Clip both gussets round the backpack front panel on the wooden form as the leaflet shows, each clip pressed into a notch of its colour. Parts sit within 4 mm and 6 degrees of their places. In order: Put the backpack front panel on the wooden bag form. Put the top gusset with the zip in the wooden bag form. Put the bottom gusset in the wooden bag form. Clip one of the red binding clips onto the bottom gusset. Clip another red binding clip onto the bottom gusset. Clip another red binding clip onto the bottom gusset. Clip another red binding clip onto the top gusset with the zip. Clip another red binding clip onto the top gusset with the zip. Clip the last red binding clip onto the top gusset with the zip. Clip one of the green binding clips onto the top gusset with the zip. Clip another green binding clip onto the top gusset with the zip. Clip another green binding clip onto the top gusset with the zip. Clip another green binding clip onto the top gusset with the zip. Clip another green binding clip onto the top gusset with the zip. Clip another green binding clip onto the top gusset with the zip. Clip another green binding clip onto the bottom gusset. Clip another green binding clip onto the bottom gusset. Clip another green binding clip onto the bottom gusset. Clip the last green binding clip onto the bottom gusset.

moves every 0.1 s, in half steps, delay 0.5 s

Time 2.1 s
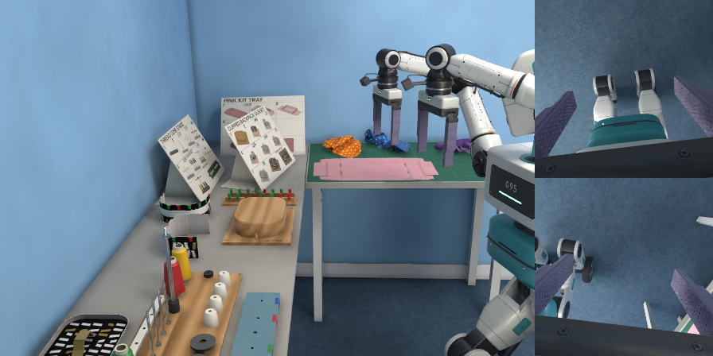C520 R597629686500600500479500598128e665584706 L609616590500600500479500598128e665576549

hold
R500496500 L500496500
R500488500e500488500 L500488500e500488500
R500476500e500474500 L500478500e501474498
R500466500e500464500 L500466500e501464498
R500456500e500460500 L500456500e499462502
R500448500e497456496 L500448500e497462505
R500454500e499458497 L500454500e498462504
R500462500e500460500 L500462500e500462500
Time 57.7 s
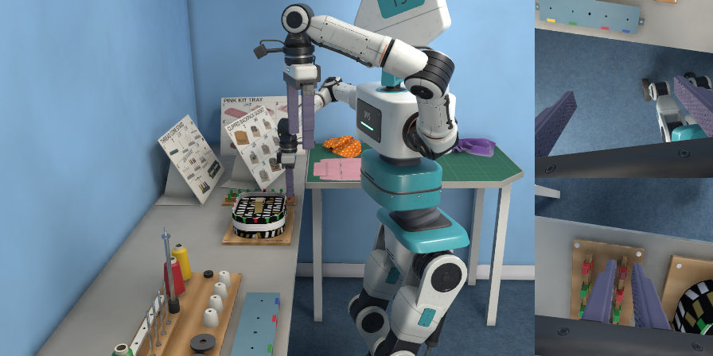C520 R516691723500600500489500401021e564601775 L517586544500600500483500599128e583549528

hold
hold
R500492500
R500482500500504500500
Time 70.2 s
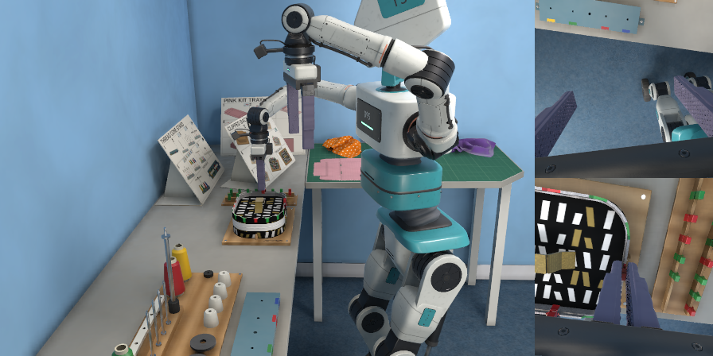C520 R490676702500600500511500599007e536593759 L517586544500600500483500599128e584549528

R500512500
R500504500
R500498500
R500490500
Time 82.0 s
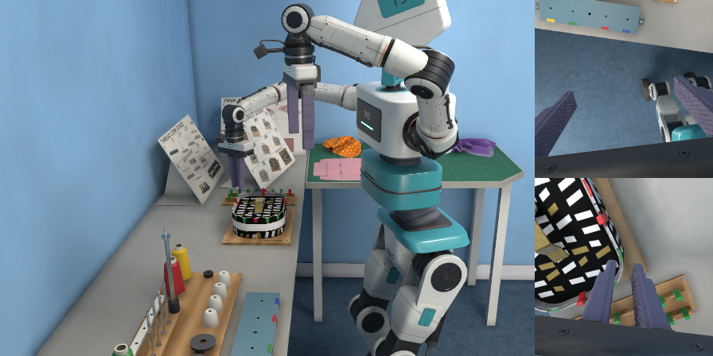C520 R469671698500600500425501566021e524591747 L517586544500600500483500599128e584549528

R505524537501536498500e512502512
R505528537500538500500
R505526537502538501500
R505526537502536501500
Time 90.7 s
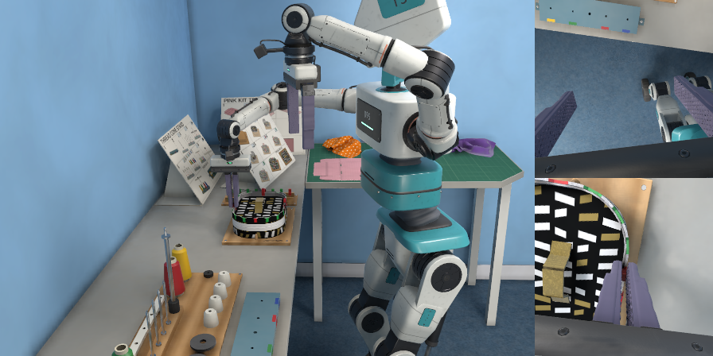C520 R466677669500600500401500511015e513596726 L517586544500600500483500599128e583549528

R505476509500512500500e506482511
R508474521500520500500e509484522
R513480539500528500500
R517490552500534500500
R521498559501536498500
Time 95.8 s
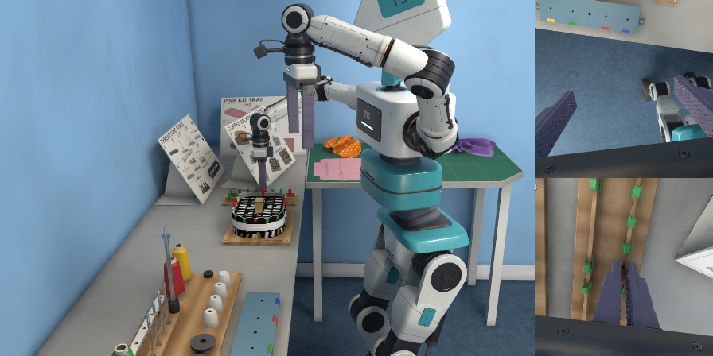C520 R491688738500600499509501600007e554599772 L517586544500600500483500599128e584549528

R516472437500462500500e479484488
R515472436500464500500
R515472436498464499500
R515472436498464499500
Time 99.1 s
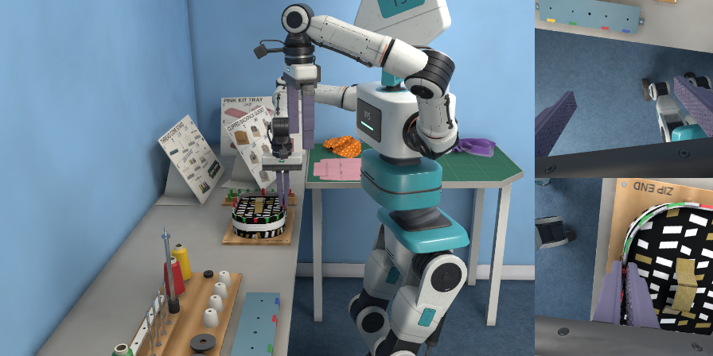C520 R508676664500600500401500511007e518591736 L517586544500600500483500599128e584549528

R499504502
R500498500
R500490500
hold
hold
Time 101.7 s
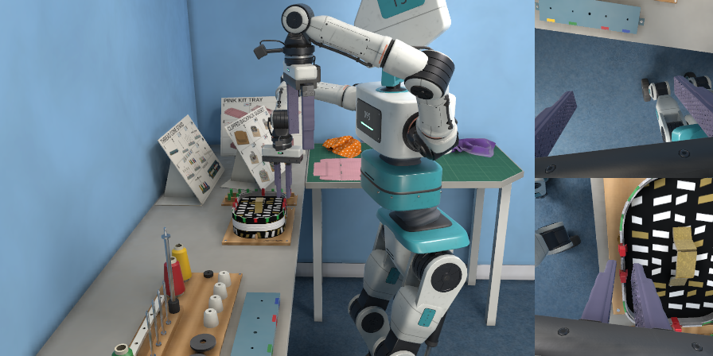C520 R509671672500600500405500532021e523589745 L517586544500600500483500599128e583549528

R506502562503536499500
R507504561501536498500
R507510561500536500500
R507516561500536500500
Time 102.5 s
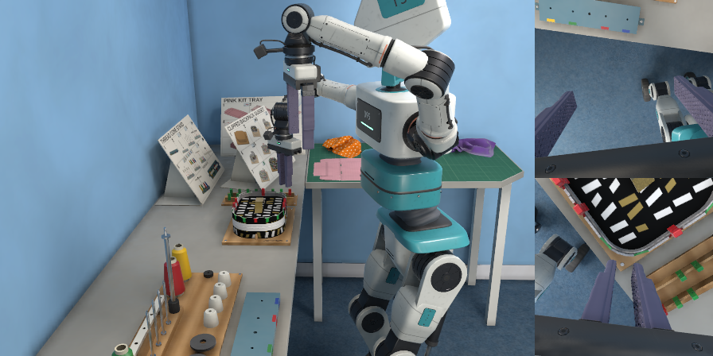C520 R512671700500600500438500579021e545594767 L517586544500600500483500599128e584549528

R506526558501536498500
R505524555500536500500
R505524555502534501500
R505522551502532501500
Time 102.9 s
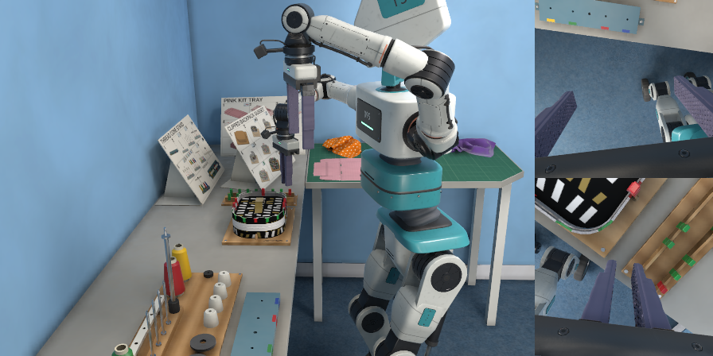C520 R513676713500600500463500593021e558598773 L517586544500600500483500599128e584549528

R505516537500524500500
R502510523500516500500
R501504512
R500502504
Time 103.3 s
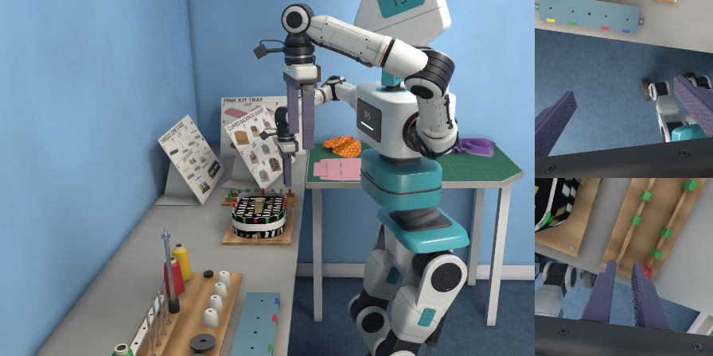C520 R514681726500600499491501600021e568600777 L517586544500600500483500599128e584549528

hold
hold
R499506497
R499512497
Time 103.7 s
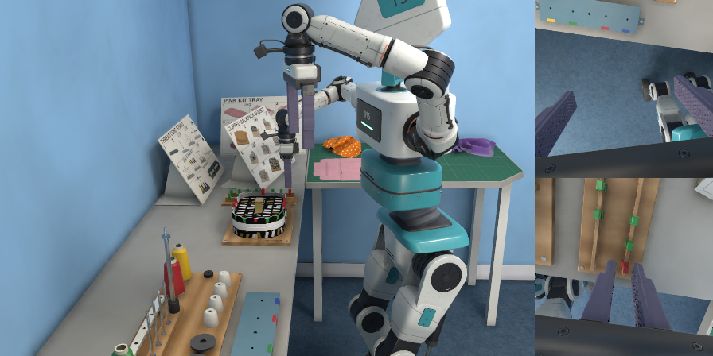C520 R515685735500600500510500599021e575601778 L517586544500600500483500599128e584549528

R500520500
R502524501
R500520500
R500512500
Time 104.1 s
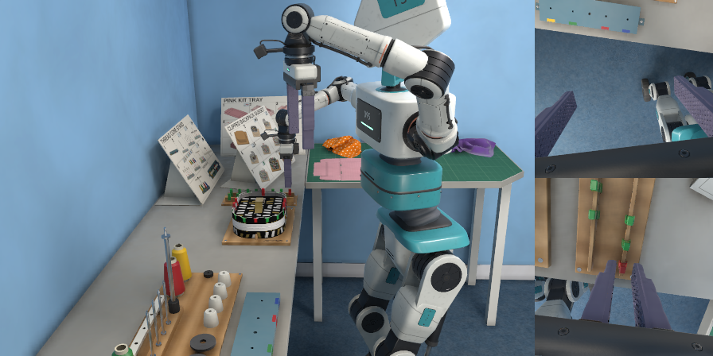C520 R515686735500600500511500599021e575601778 L517586544500600500483500599128e584549528

hold
hold
R500500500502500501479
hold
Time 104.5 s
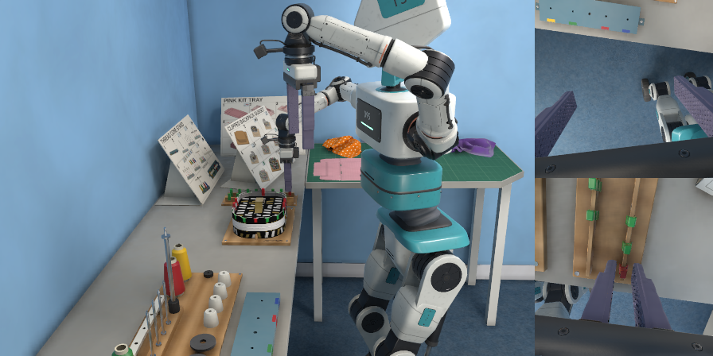C520 R515690735500600500511500599021e574601777 L517586544500600500483500599128e584549528

R500500500500500500500
hold
R500498500
R500490500
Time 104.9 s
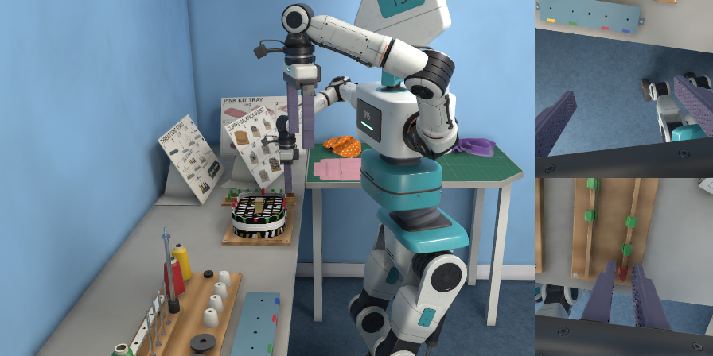C520 R515691735500600500511500599021e573601777 L517586544500600500483500599128e584549528

R499478497
R495460487
R491446472
R481444447
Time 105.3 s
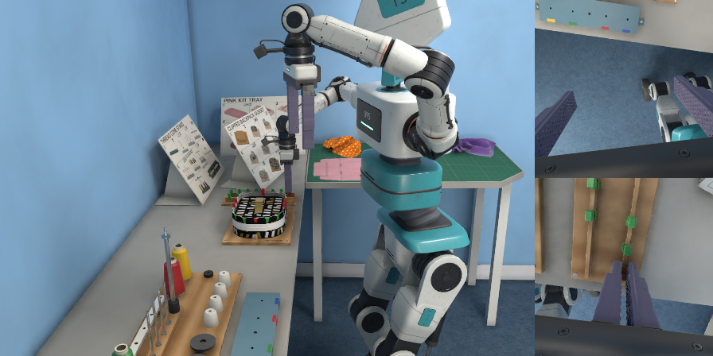C520 R515691735500600500511500599007e573601777 L517586544500600500483500599128e584549528

R472450423
R468456412e411474474 Le498500499
R466460407e410466466
R466462407e409466455
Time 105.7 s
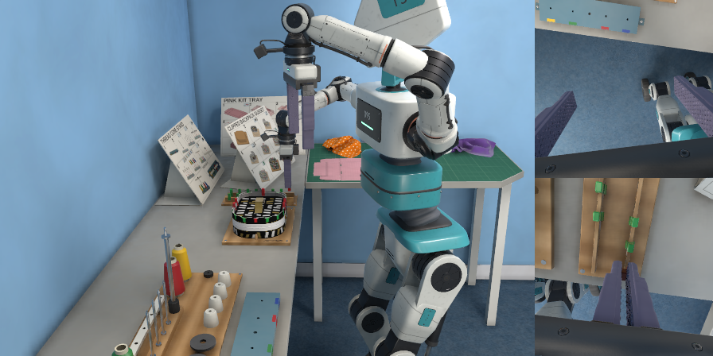C520 R515684733500600500511500599007e574601778 L517586544500600500483500599128e584549528

R467468405e412468448
R464476402
R465488400
R465496400
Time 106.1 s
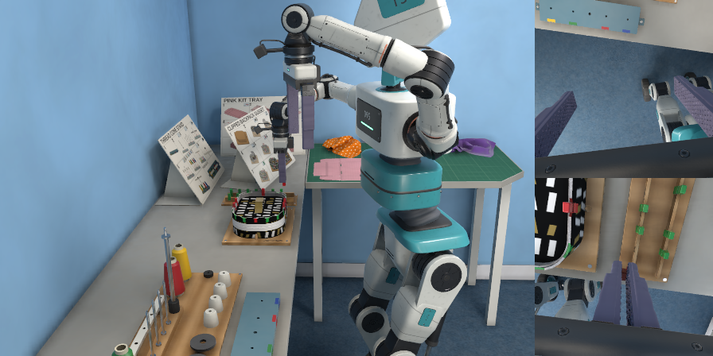C520 R508673716500600501511499599007e559598774 L517586544500600500483500599128e583549528

R463500399
R463500399
R463500399e446488413
R463500399
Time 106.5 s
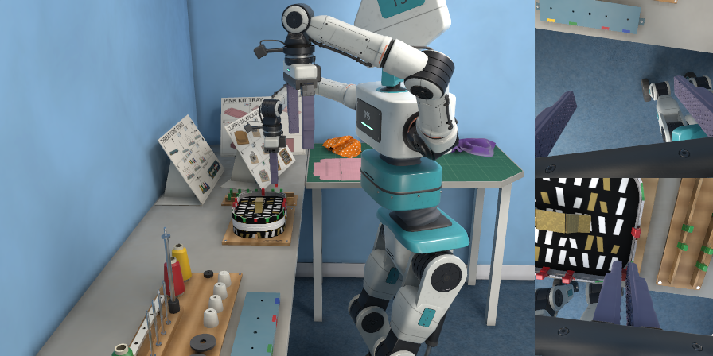C520 R501667694500600501511499599007e538590761 L517586544500600500483500599128e583549528

R463500401
R467506410
R470510422
R479514446
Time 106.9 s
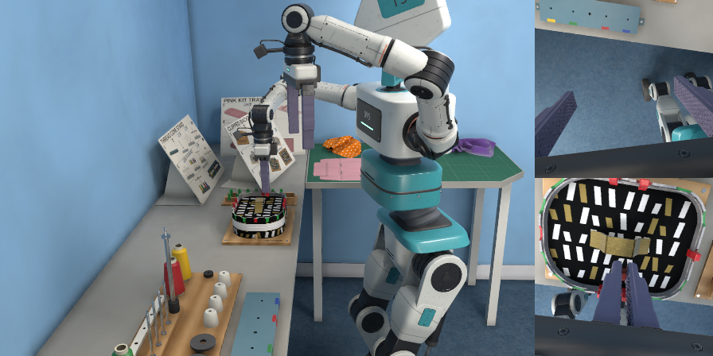C520 R493667671501600501511499599007e522588742 L517586544500600500483500599128e583549528

R489514473
R495510491
hold
hold
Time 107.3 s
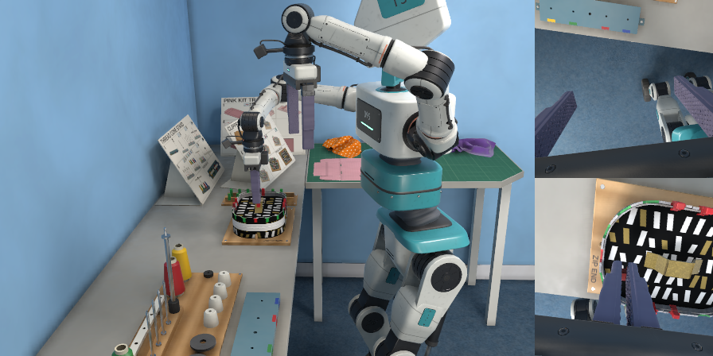C520 R486668650501600501511499599007e512588721 L517586544500600500483500599128e583549528

hold
R500506500
R500514500
R502524501
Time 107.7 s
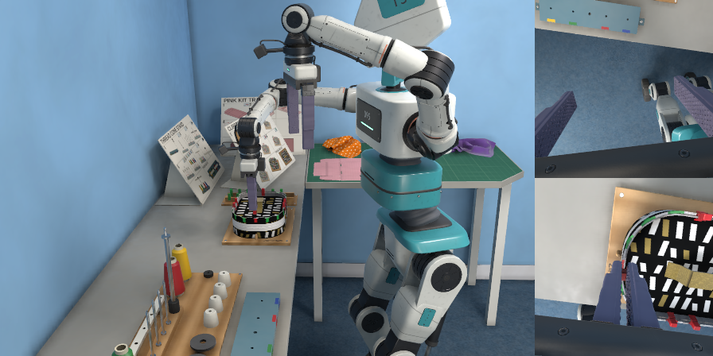C520 R483670644500600500511500599007e510590713 L517586544500600500483500599128e583549528

R502528501e499506497
R500528500
R500524500
R500520500
R500518500
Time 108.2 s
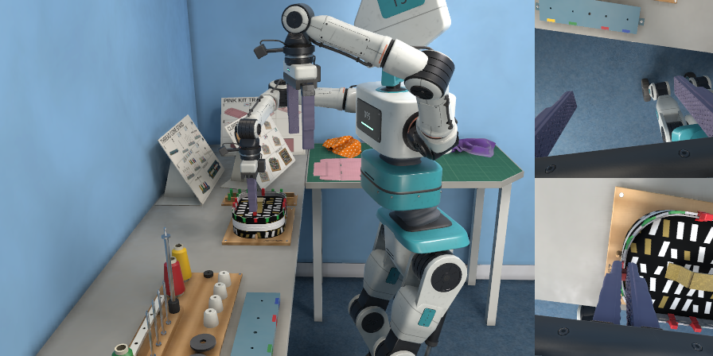C520 R483672644500600500511500599007e510591713 L517586544500600500483500599128e583549528

R502518501500500500500
R501518503
R501512503
R501504503
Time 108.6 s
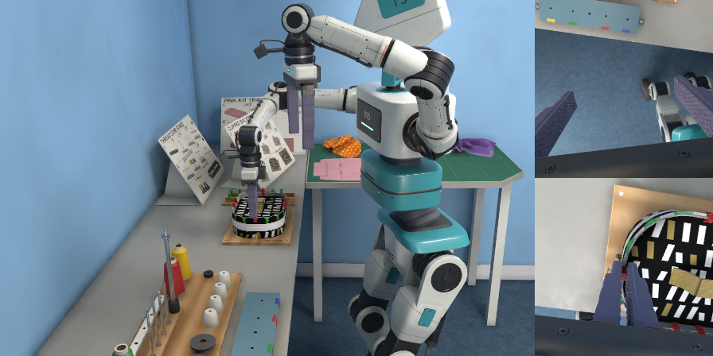C520 R484677644500600500511500599007e510593713 L517586544500600500483500599128e583549528

R501496503
R502490501
R500490500
hold
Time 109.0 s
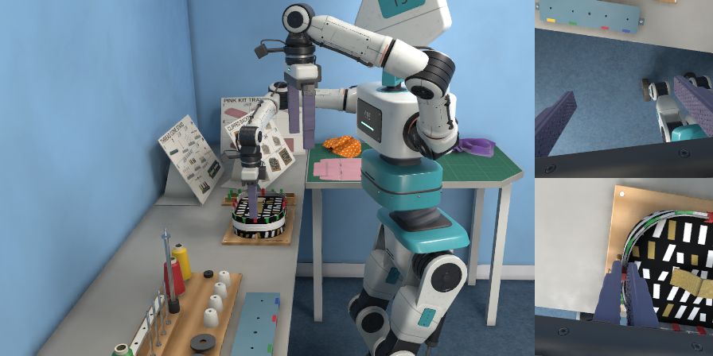C520 R484677644500600500511500599007e510593713 L517586544500600500483500599128e583549528

hold
hold
R500502500
R500504500
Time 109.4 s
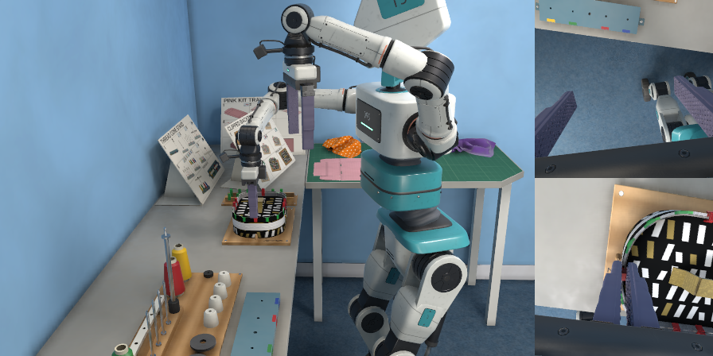C520 R484676644500600500511500599007e510593713 L517586544500600500483500599128e583549528

R500508500
R500508500500500500514
hold
hold
hold
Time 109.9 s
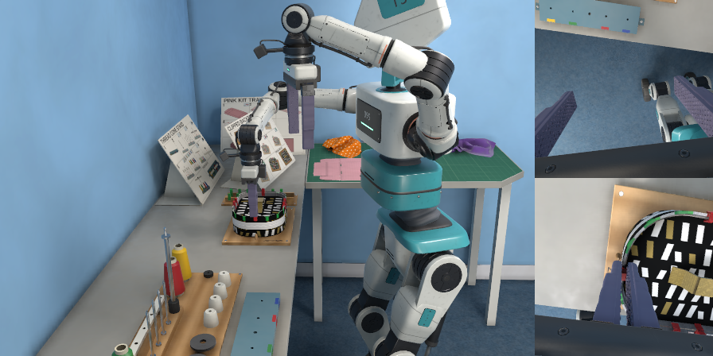C520 R484676644500600500511500599007e510593713 L517586544500600500483500599128e583549528

R500498500
R500490500
R501478507
R505472531
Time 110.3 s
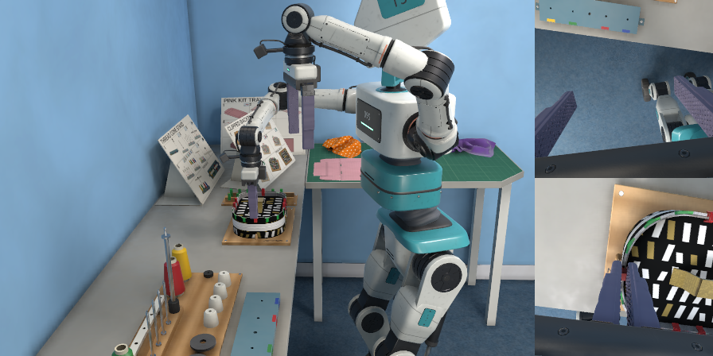C520 R484677644500600500511500599017e510593713 L517586544500600500483500599128e583549528

R510472558
R516484585e524482580
R517496601
R520500609
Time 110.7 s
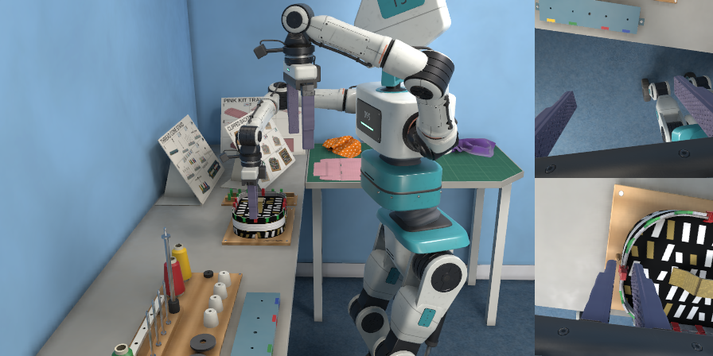C520 R484676644500600500511500599021e510593713 L517586544500600500483500599128e583549528

R519500610
R520500609
R520502609e561502582
R520502609
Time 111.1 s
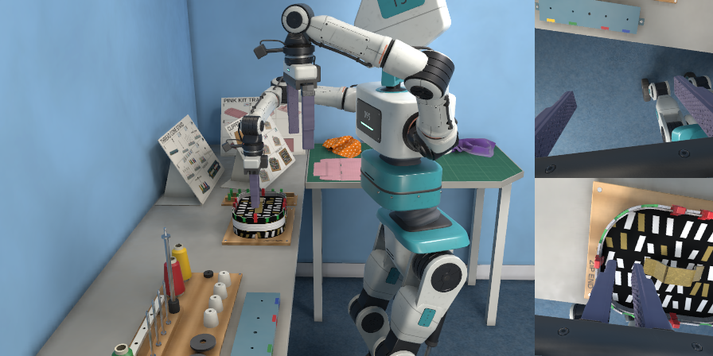C520 R486671657499600500511500599021e513589725 L517586544500600500483500599128e583549528

R519502606
R518514603
R518528599
R517548592
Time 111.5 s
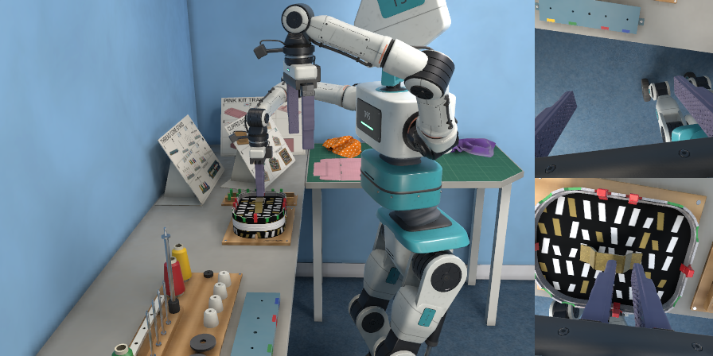C520 R490671681499600499511501599021e524590747 L517586544500600500483500599128e583549527

R513558581
R510550560
R507534541
R504518520
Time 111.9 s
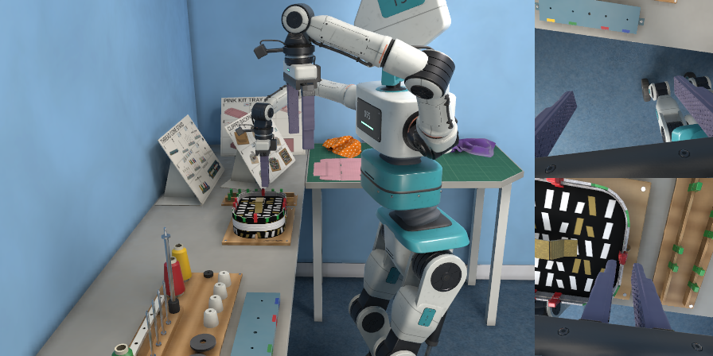C520 R494672705499600499511501599021e540593763 L517586544500600500483500599128e583549527

hold
hold
R500498500
hold
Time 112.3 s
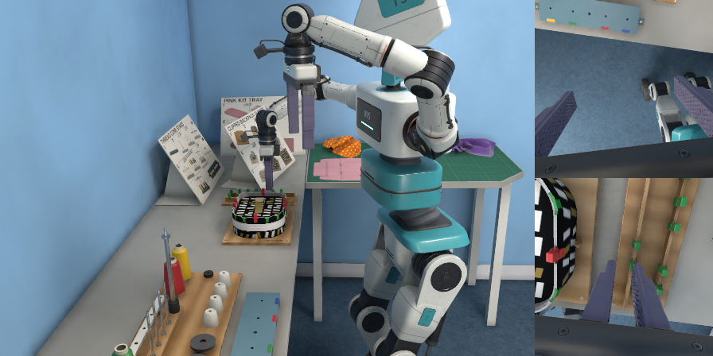C520 R497683722500600500511500599021e552598771 L517586544500600500483500599128e583549527

hold
R500506500
R500514500
R500522500
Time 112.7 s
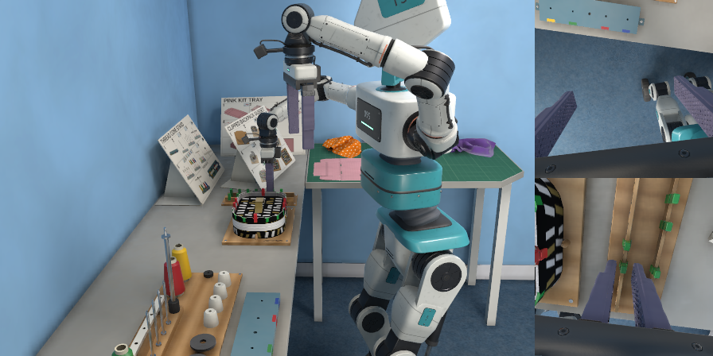C520 R498685725500600500511500599021e553598771 L517586544500600500483500599128e583549527

R500524500
R500520500
R500512500
hold
hold
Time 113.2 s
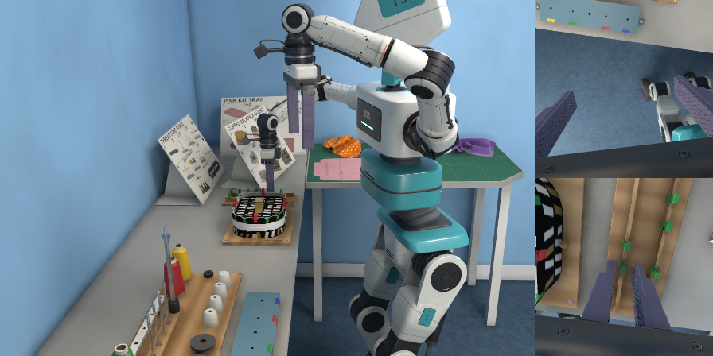C520 R498687725500600500511500599021e553599771 L517586544500600500483500599128e583549527

R500500500500502500479
hold
hold
hold
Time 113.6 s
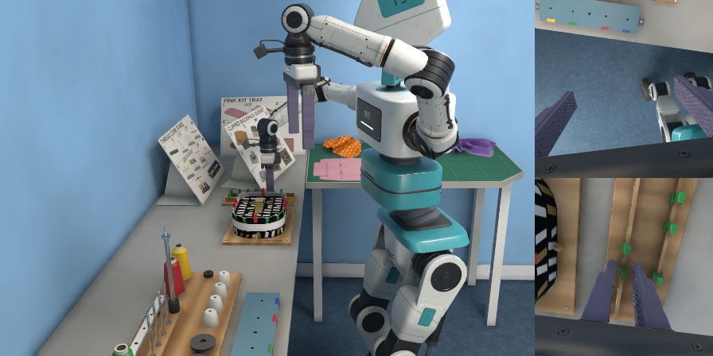C520 R498691725500600500511500599021e552599771 L517586544500600500483500599128e583549527

hold
hold
R500498500
R500490500500498500500
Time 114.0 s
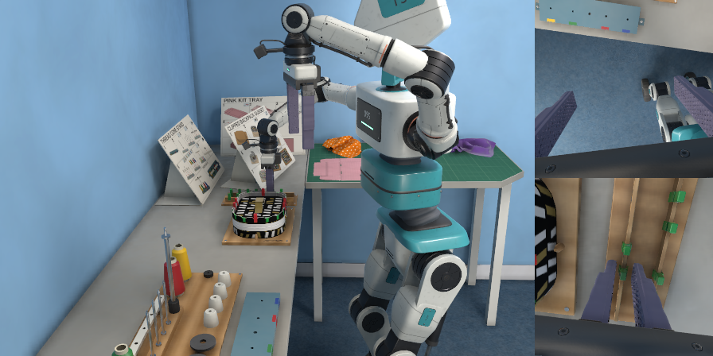C520 R498691725500600500512500599020e552600771 L517586544500600500483500599128e583549527

R499478497
R499458488500496500500
R498442475500494500500e491482496 Le499500502
R497436450500492500500
R496438428501492498500
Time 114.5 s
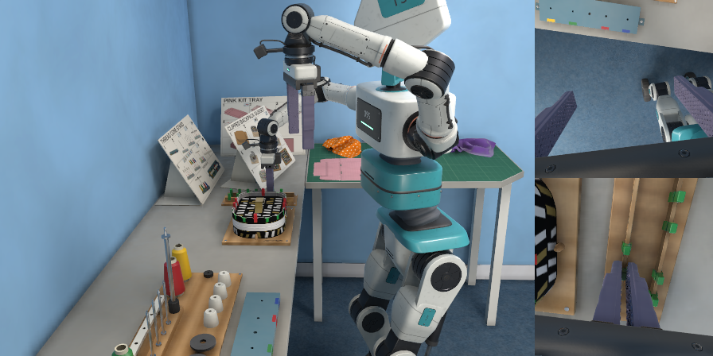C520 R498691725500600500512500599007e552600771 L517586544500600500483500599128e583549527

R495444416501490498500
R494452409498490499500
R494466404498490499500e437474451
R494480400500490500500e431474439
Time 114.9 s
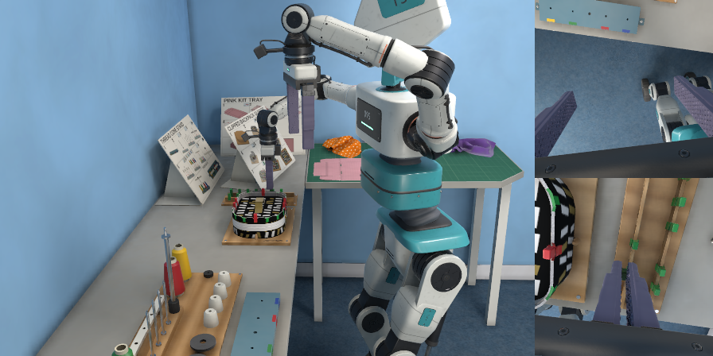C520 R497680721499600500508500600007e552597771 L517586544500600500483500599128e583549527

R494492395500490500500e432482433
R492498395498488499500e436488426
R492500395498488499500e442488422
R493500393497490501500
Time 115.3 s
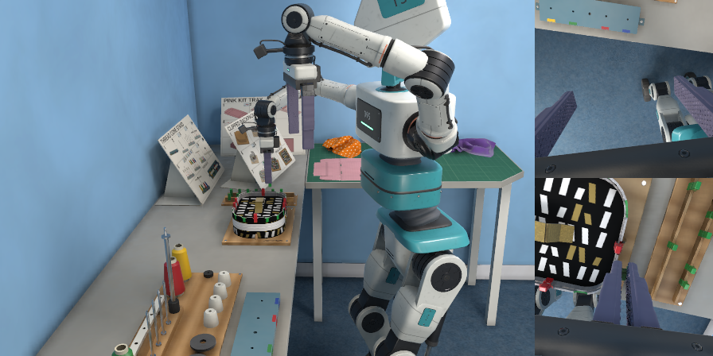C520 R496669701500600500500500600007e541593764 L517586544500600500483500599128e583549528

R495500394497490501500
R496502396499490502500
R494506404499490502500
R494510418499490502500
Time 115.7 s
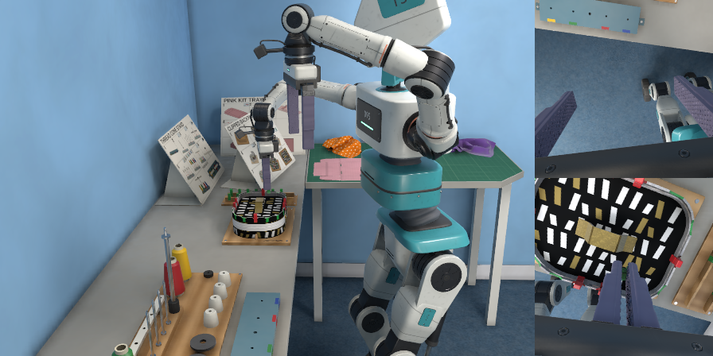C520 R495667678501600501492499600007e526588748 L517586544500600500483500599128e583549528

R495514445497494501500e486504449
R497514470497496501500
R499508488
hold
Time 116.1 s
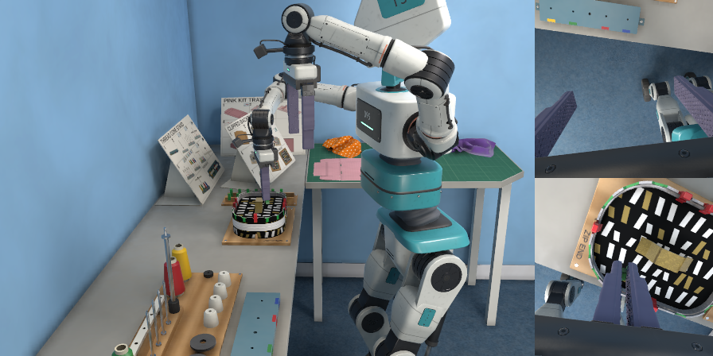C520 R494667655500600501484499599007e514587728 L517586544500600500483500599128e583549528

hold
R499506502
R501514503
R502524501
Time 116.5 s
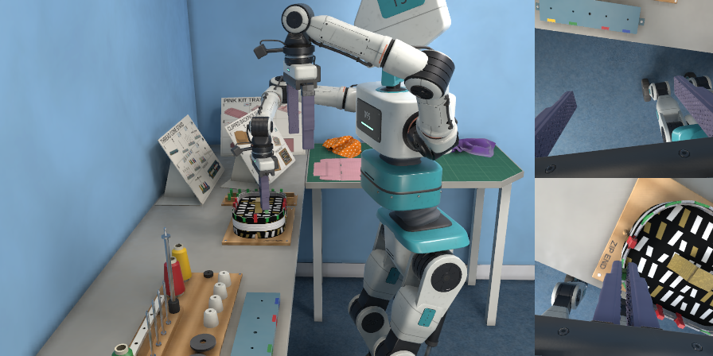C520 R493670644500600500479500598007e511588716 L517586544500600500483500599128e583549528

R502530501
R500528500
R500524500
R500518500
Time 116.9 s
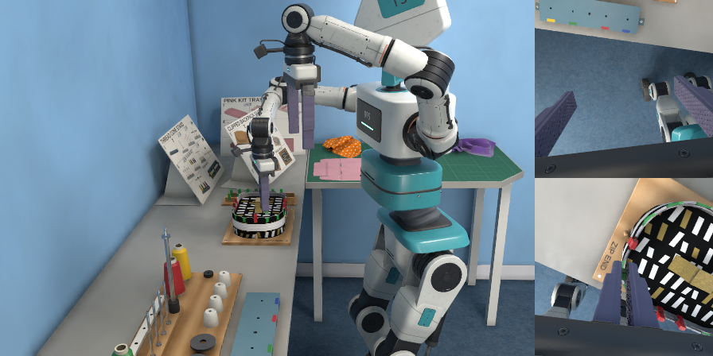C520 R493671644500600500479500598007e511589716 L517586544500600500483500599128e583549528

R499520502
R499520502
hold
R499512502
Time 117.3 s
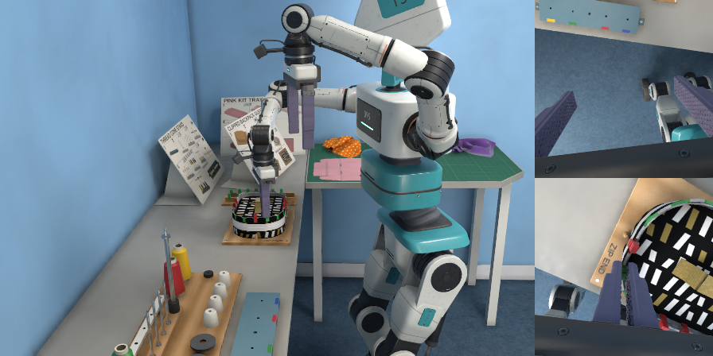C520 R493677644500600500479500598007e510592715 L517586544500600500483500599128e583549528

R499504502
R499496502
R499490502
R500490500
hold
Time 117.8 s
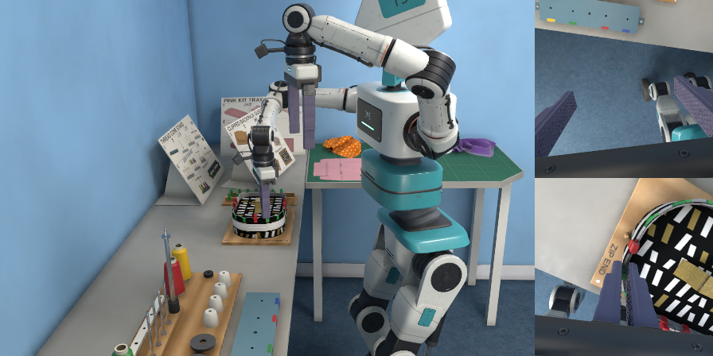C520 R493677644500600500479500598007e510593715 L517586544500600500483500599128e583549528

hold
hold
R500502500
R500506500
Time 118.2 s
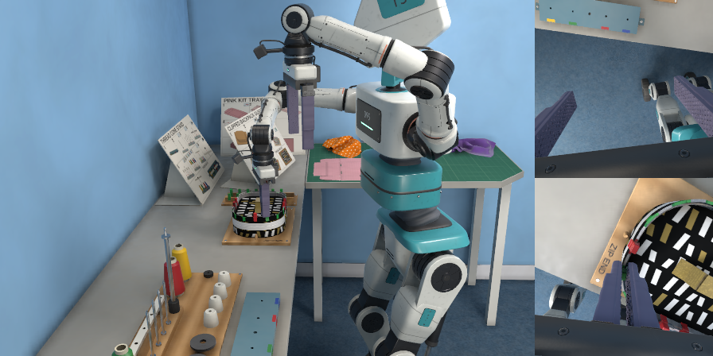C520 R493676644500600500479500598007e510592716 L517586544500600500483500599128e583549528

R500508500
R500506500500500500514
R500504500
hold
hold
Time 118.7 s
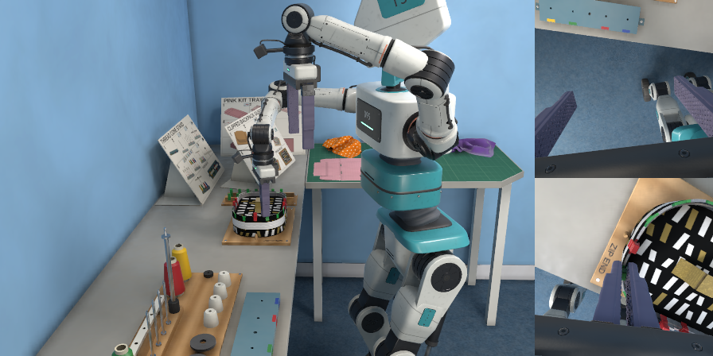C520 R493676644500600500479500598007e510592716 L517586544500600500483500599128e583549528

hold
hold
R500498500
R501488503
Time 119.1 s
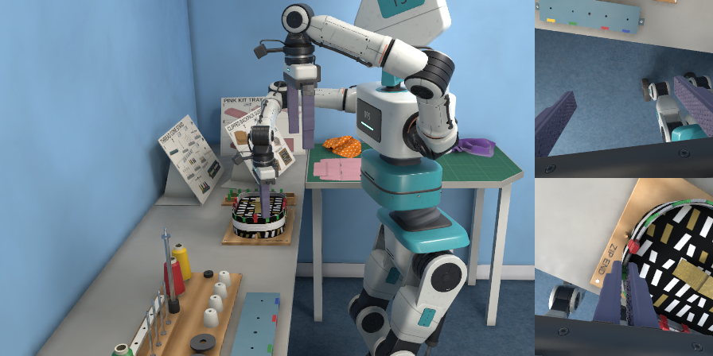C520 R493677644500600500479500598007e510593715 L517586544500600500483500599128e583549528

R500478509
R499472530500504500500e509478528
R497474558500508500500e516478552
R495484586501510498500e524490575
R495494604501510498500e534498589
